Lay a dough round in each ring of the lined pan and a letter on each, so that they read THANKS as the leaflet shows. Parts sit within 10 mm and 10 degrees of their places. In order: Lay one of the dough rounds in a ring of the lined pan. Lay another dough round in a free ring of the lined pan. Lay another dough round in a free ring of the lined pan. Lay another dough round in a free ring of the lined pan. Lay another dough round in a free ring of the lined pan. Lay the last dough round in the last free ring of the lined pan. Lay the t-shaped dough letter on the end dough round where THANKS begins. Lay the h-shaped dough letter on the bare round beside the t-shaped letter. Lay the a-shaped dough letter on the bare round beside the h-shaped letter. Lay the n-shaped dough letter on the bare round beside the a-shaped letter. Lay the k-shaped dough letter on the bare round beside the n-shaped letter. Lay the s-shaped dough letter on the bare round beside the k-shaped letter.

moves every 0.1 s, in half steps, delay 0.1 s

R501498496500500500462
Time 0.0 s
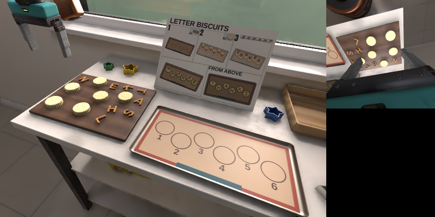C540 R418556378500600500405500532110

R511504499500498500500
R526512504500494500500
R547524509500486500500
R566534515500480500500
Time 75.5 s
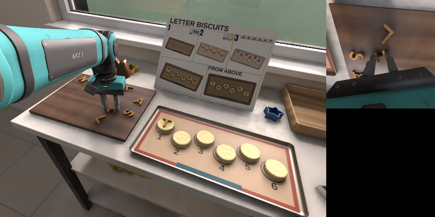C540 R458606373500600500400500504029

R528430484
R538438479500504500500
R538454479500504500500
R528472484498504499500
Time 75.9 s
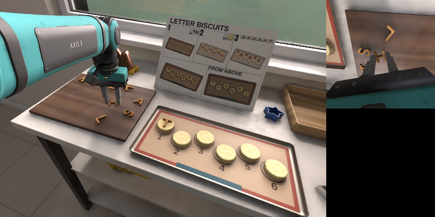C540 R461596371500600500400500505029

hold
hold
hold
hold
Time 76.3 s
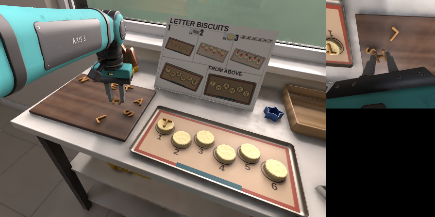C540 R464593369500600500400500506029

R518490489502504501500
R538484479502506501500
R567480463502512501500
R590480451500516500500
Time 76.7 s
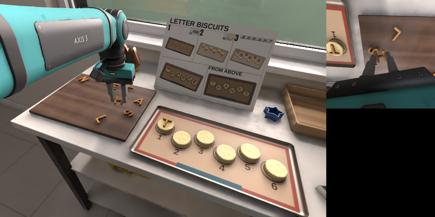C540 R467592368500600500400500508029

R609484443500518500500
R624490437499518497500
R632494432499518497500
R634498430499518497500
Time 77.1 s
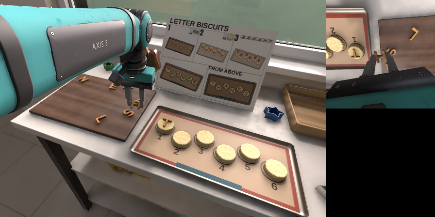C540 R484590360499600500402499518029

R630502431499520497500
R625508434499520497500
R615514439499520497500
R604522446501518498500
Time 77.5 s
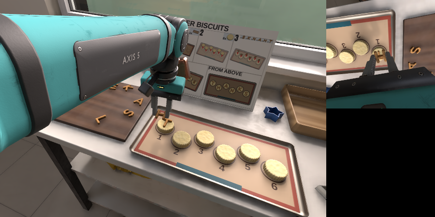C540 R502590350499600500404499527029

R584534456500516500500
R564546466500514500500
R538554479
R519554487
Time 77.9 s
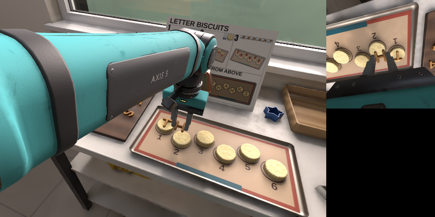C540 R517596342499600500407499536029

R506546494
R501536496501500498514
R501522498501500498513
hold
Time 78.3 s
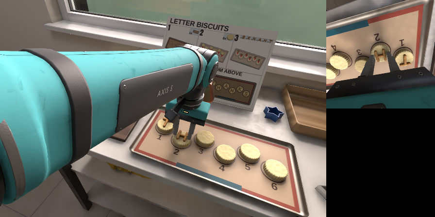C540 R519603342500600500407499537042

hold
hold
R498498499
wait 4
R498498499
hold
hold
R498478499
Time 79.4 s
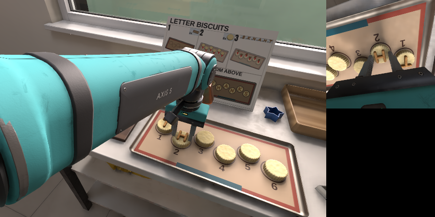C540 R519604342500600500407500537042

R495458503500502500500
R485436514500504500500
R470428528500508500506
R448434555500518500500
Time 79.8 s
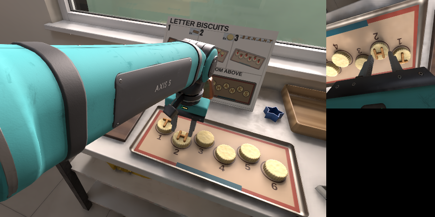C540 R518600342500600500408500538042

R430446574500526500500
R416464590500532500500
R409476599500536500500
R406490600499538502500
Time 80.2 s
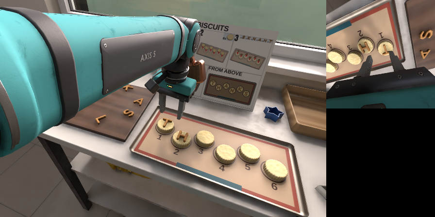C540 R508590354500600500414500551048

R404496601499538502500
R406504600501538503500
R409512597502536501500
R419520587502536501500
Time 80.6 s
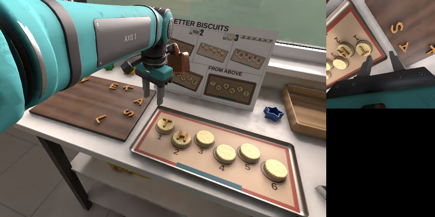C540 R493590370500600500426500567048

R430528572502536501500
R447532554502532501500
R463534536502526501500
R479524520
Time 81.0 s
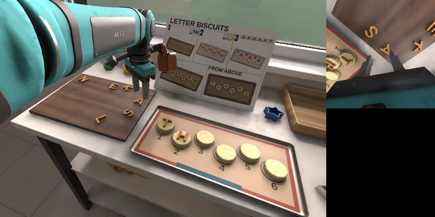C540 R483594382500600500440500580048

R491514508499508502500
hold
hold
hold
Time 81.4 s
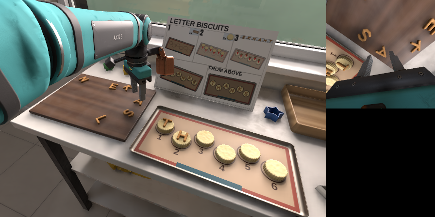C540 R481597384500600500444500583048

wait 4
R501520498
R499542497500502500500
R499552497
R499546497
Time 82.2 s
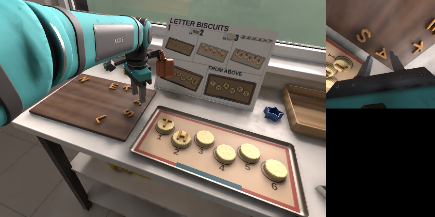C540 R481600384500600500444500583048

R499528496
hold
hold
R501500498500500500481
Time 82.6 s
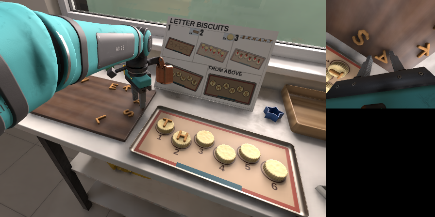C540 R481606384500600500445500583048

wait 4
R499498497500500500496
hold
hold
hold
R501478498
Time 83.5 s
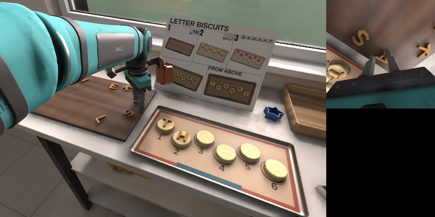C540 R481606383500600500445500583032

R503458497
R514436490
R523428480
R531438475500498500500
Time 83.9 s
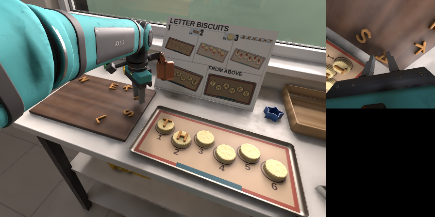C540 R482600383500600500445500583032

R534452473
R526472479
R514486488501498498500
R506494494
